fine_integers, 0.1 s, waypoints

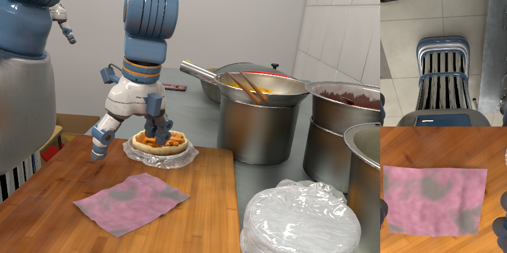R -241 -478 131, 11 14 -98, 80 -61 0, 101, tips 0 -63 117, 15 61 118, -15 60 118. L 447 -21 211, 0 0 -100, 0 -100 0, 115, tips 0 72 116, 15 -71 117, -15 -71 117. Camera -788 -607 360, 94 5 -34, 8 -99 8
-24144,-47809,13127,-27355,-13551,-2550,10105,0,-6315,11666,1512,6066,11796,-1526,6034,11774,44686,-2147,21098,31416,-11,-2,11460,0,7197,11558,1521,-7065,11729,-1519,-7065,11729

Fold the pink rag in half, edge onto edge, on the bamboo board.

-24450,-47965,12405,-27434,-13590,-2245,8351,0,-5287,11613,1512,5035,11747,-1526,4944,11770,44709,-2133,21087,31414,-11,0,11460,0,7197,11558,1521,-7065,11729,-1519,-7065,11729
